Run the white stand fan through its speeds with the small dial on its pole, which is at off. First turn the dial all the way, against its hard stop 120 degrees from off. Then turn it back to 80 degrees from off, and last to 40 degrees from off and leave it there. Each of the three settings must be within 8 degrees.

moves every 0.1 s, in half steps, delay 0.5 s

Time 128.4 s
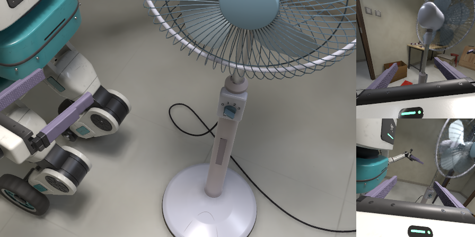C554 R446646379557507582582484445128e356681362 L536642486537507407410477462128e446674539

hold
R500504500 L500504500
R500512500e500512500 L500512500e500512500
R500524500e501526497 L500524500e500524500
R500534500e501536497 L500534500e501536502
R500542500e500540500 L500542500e500540500
R500550500e497542505 L500550500e497544497
R500550500e497542505 L500550500e497544497
R500542500e500542500 L500542500e500542500
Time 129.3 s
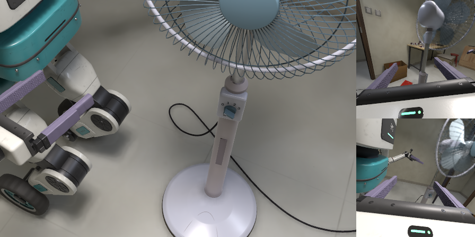C554 R446650379557507582582484445128e355684362 L536645486537507407410477462128e446677538

R500542500e500542500 L500542500e500542500
R500542500e500540500 L500542500e500542500
R500538500e500540500 L500540500e500540500
R500538500e500540500 L500538500e500538500
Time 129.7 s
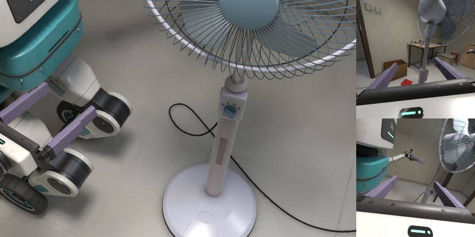C554 R446660379557507582582484445128e355693363 L536655486537507407410477462128e446686538

R500540500e500540500 L500540500e500538500
R500542500e500540500 L500540500e500540500
R500540500e499540498 L500540500e500540500
R500538500e499540498 L500538500e501540502
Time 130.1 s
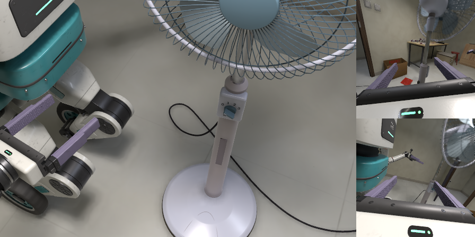C554 R446669379557507582582484445128e355702363 L536665486537507407410477462128e446695538

R500538500e501540497 L500538500e501540502
R500538500e502540499 L500540500e500540500
R500540500e500540500 L500540500e500540500
R500538500e499540498 L500538500e503540501
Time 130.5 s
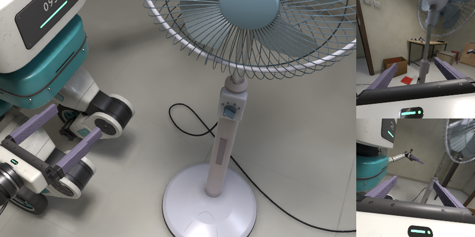C554 R446678379557507582582484445128e355711363 L536674486537507407410477462128e446704538

R500532500e502540493 L500530500e503538503
R500520500e504530492 L500518500e505528503
R500508500e503514497 L500508500e503512501
hold
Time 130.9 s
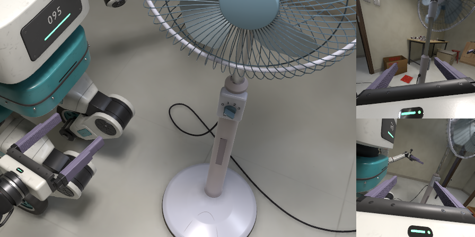C554 R446687379557507582582484445128e355720363 L536682486537507407410477462128e446713538

hold
hold
hold
R516506497499498498500
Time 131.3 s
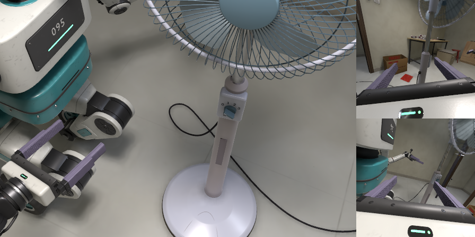C554 R446692379557507582582484445128e356726361 L536687486537507407410477462128e447719539

R537510492496498495500
R561514486495496491500
R581518484494494487500
R593522482491494486500e589508469
R599524482491494484500
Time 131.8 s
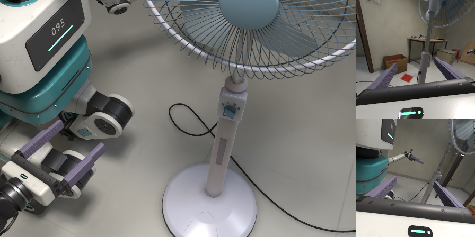C554 R448693379556507583582483446128e357727361 L536687486537507407410477462128e446719539

R604524485493494484500
R605524487490494482500
R604524489489494480500
R604524491491492478500
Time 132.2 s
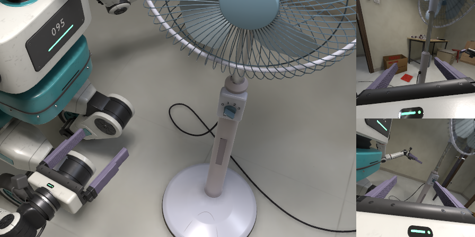C554 R464696376553506585583474450128e372728353 L536687486537507407410477462128e446719539

R604524497490492476500
R604524504488492477500
R604524508487490473500
R602522515488490470500
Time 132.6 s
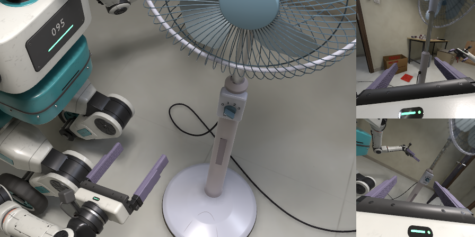C554 R487701373548505588581459458128e394726348 L536687486537507407410477462128e446719539

R586518526490490470500
R572514533490490470500
R562512536490490470500
R548508543491490471500
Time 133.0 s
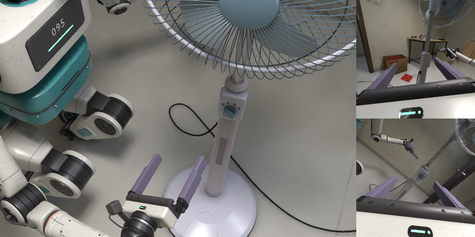C554 R510707373540503591574441469128e417717347 L536687486537507407410477462128e446719539

R536506545491492473500
R522504535494496481500
R509502522496498489500
hold
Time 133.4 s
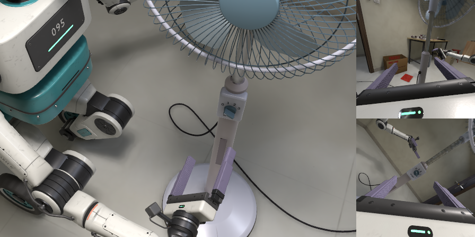C554 R526710380532500595560423480128e438701350 L536687486537507407410477462128e446719539

hold
R502500499500500500500
hold
hold
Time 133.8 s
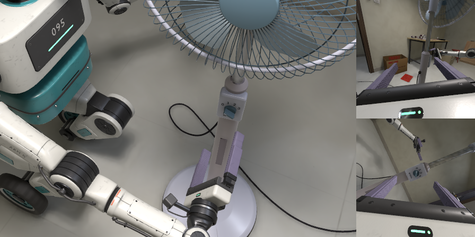C554 R531710388528500596548414486128e446691353 L536687486537507407410477462128e446719539

hold
hold
R502498520500500500460
R505496541500502500460
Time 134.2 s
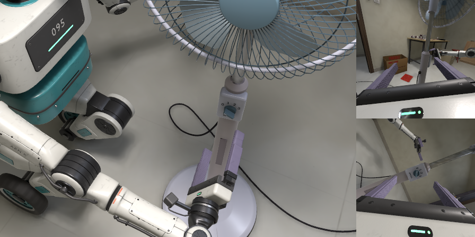C554 R532710388527500596548413486128e447690353 L536687486537507407410477462128e446719539

R507494548500502500460
R508494550
R512496555500502500460
R514500554500500500460
R514500548502500499460
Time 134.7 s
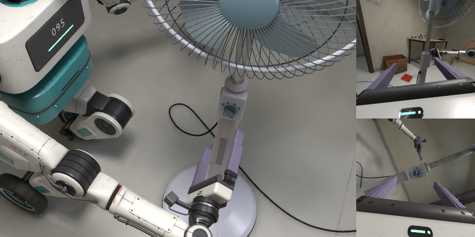C554 R532710391527500596548413486128e445696355 L536687486537507407410477462128e446719539

R512498536500500500464
R508500525500500500500
R506500517
hold
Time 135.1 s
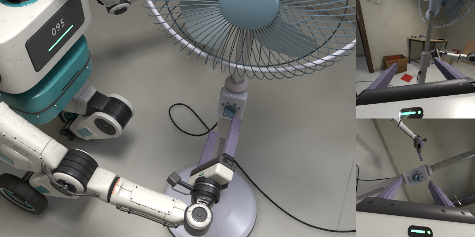C554 R534709403529500596548413486074e444701362 L536687486537507407410477462128e446719539

R501500502
hold
R500500500500500500473
hold
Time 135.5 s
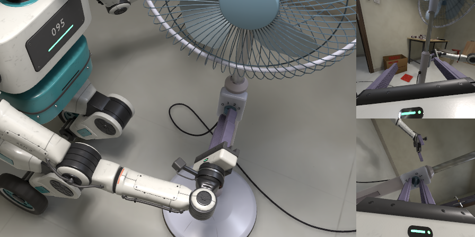C554 R537709410529500596548413486027e445701365 L536687486537507407410477462128e446719539

hold
hold
hold
hold
hold
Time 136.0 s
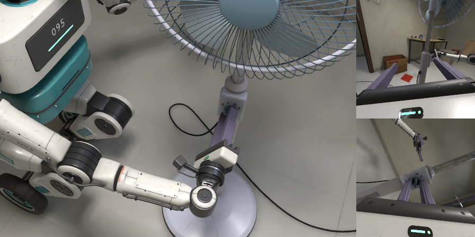C554 R537709411529500596548413486027e445701365 L536687486537507407410477462128e446719539

hold
hold
hold
R500502500506500519500
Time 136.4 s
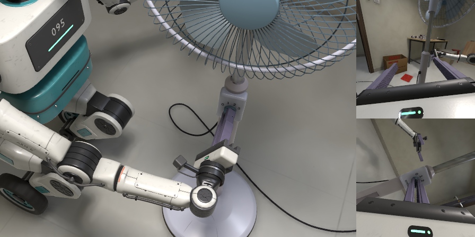C554 R537709411529500596548413486008e445701365 L536687486537507407410477462128e446719539

R500502500513500540500
R500502500517500560500
R500502500523500577500
R500502500527500588500
R500502500529502594500
R498502501531502595500
R498502501532502597500
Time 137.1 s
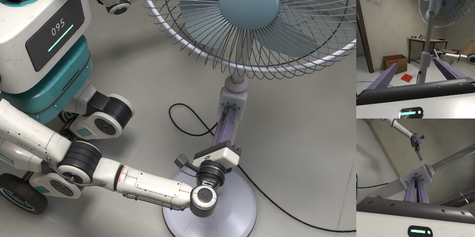C554 R537709411528500596564426481008e445701365 L536687486537507407410477462128e446719539

R498502501530502593500
R498502501529502587500
R498502501526502580500
R498502501522504568500e490514495
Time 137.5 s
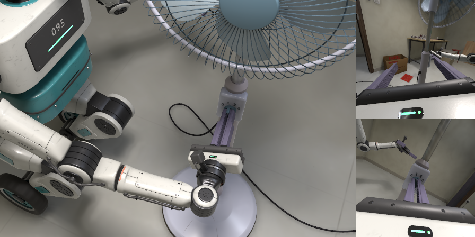C554 R537709411528501596595487472008e446700365 L536687486537507407410477462128e446719539

R498502501518504555500
R498502501514502544500
R498502501510502530500
R498502501506502519500
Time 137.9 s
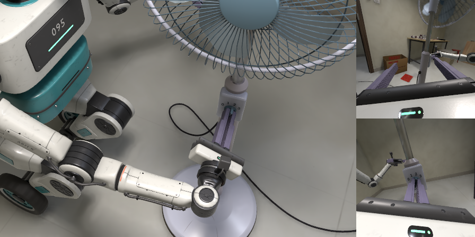C554 R537709411527501596580555477008e446699365 L536687486537507407410477462128e446719539

R498502501504502513500
R498502501502502508500
R498502501502502508500
hold
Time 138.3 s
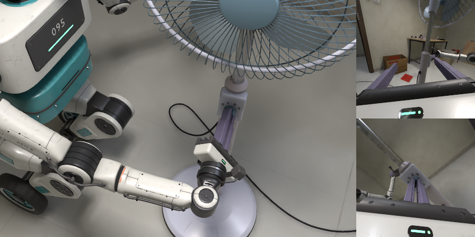C554 R537709411528500596553584485008e446700364 L536687486537507407410477462128e446719539

hold
hold
hold
hold
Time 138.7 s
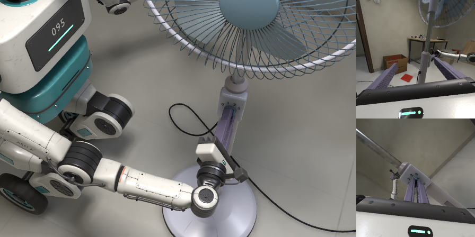C554 R537709411528500596548587486008e446700364 L536687486537507407410477462128e446719539

hold
hold
R498502501498502494500
R498502501493502479500
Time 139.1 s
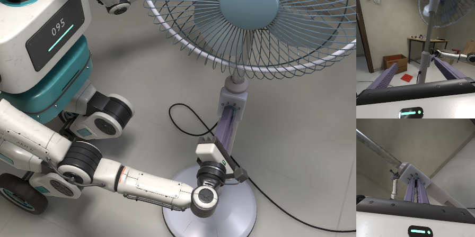C554 R537709411528500596548587486008e446700364 L536687486537507407410477462128e446719539

R498502501488502458500
R498502501484500444500
R498502501483500442500
R498502501483502449500
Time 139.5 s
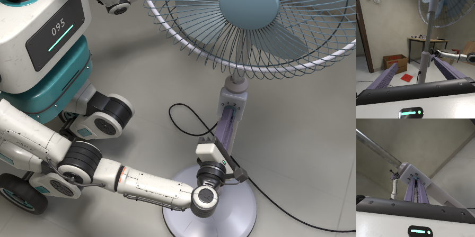C554 R537709411528500596548587486008e446700364 L536687486537507407410477462128e446719539

R498502501486502458500
R498502501489500466500
R498502501493500477500
R498502501494500487500
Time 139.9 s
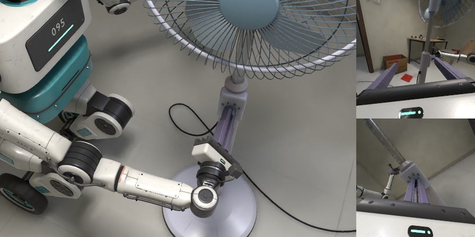C554 R537709411528499596573565479008e446700365 L536687486537507407410477462128e446719539

hold
hold
hold
hold
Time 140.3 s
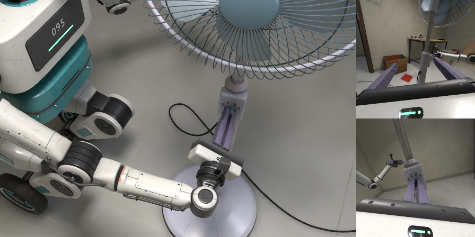C554 R537709411528499596589538474008e446700365 L536687486537507407410477462128e446719539

hold
hold
hold
hold
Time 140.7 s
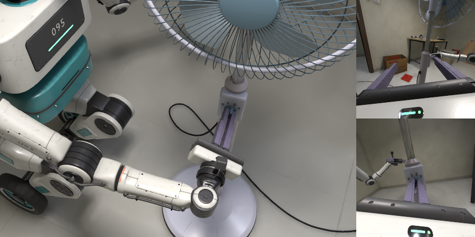C554 R537709411528499596590534474008e446700365 L536687486537507407410477462128e446719539

R498502501494502487500
R498502501489502472500
R498502501486500458500
R498502501483500449500
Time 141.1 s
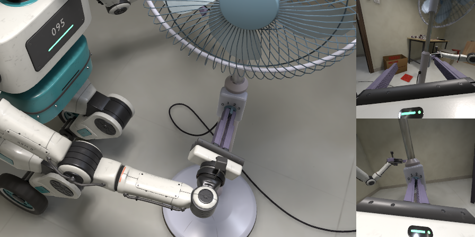C554 R537709411528499596590534474008e446700365 L536687486537507407410477462128e446719539

R498502501483502447500
R498502501484502451500
R498502501484502459500
R498502501488502468500
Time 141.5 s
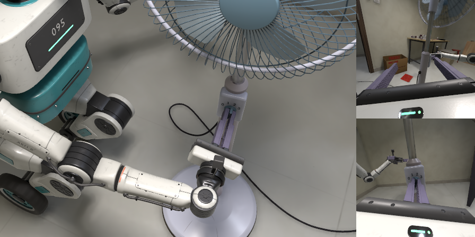C554 R537709411528499596594520472008e446700365 L536687486537507407410477462128e446719539

R498502501491502480500
R498502501494502489500
R498502501496502495500
hold
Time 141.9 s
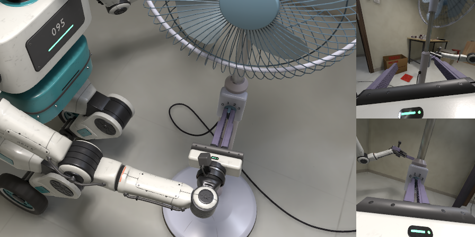C554 R537709411528499596594480472008e446700365 L536687486537507407410477462128e446719539

hold
hold
hold
hold
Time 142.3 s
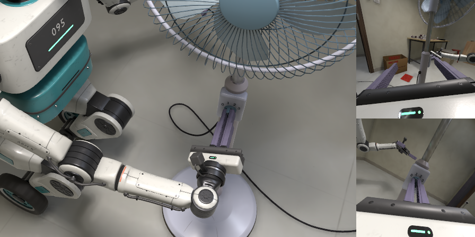C554 R537709411528499596590466473008e446700365 L536687486537507407410477462128e446719539

R498502501498502501524
hold
hold
hold
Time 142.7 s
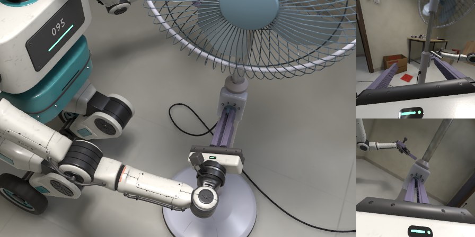C554 R537709411528499596590466473008e446700365 L536687486537507407410477462128e446719539

R504502499498502501540
R499500492500502500540
R496498480500500500540
R490500463500500500540
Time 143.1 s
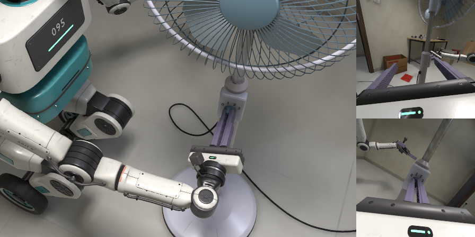C554 R536709411528499596590466474022e446701365 L536687486537507407410477462128e446719539

R485498446500500500536
R474498435
R468494428
R465496431
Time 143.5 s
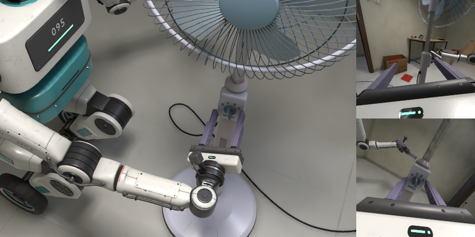C554 R536709410529500596590466473082e445701364 L536687486537507407410477462128e446719539

R466494440
R470494453
R477496468
R488498483e489502485
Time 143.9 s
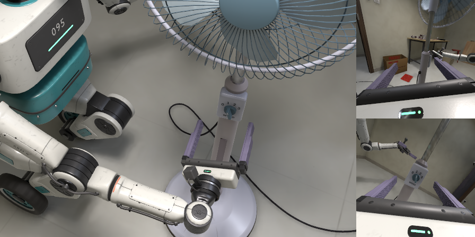C554 R532709397529500596590466473128e442702358 L536687486537507407410477462128e446719539

R496498493
hold
hold
hold
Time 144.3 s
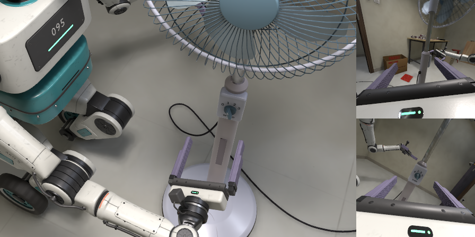C554 R525708385529500596590466473128e437704352 L536687486537507407410477462128e446719539

hold
hold
hold
hold
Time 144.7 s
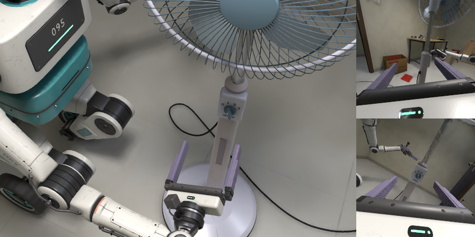C554 R524707384529500596590466473128e437704351 L536687486537507407410477462128e446719539

hold
hold
hold
hold
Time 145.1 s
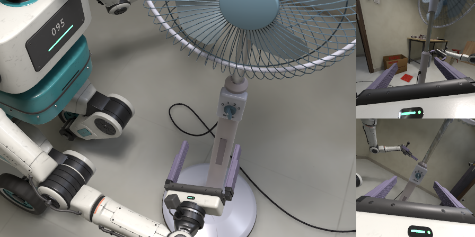C554 R524707384529500596590466473128e437704351 L536687486537507407410477462128e446719539

hold
hold
hold
hold
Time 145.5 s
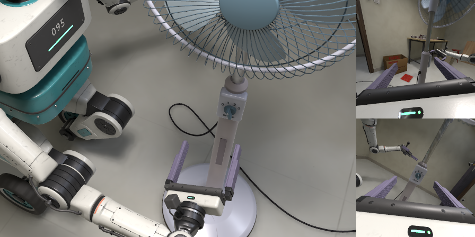C554 R524707384529500596590466473128e437704351 L536687486537507407410477462128e446719539

hold
hold
hold
hold
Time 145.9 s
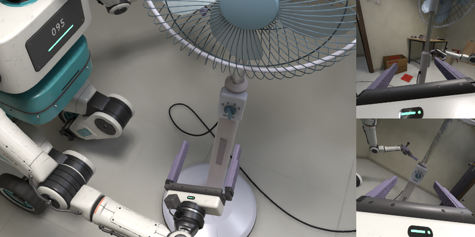C554 R524707384529500596590466473128e437704351 L536687486537507407410477462128e446719539

hold
hold
hold
hold
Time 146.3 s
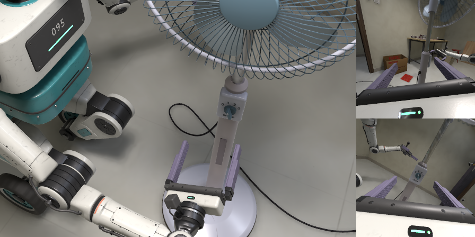C554 R524707384529500596590466473128e437704351 L536687486537507407410477462128e446719539

done
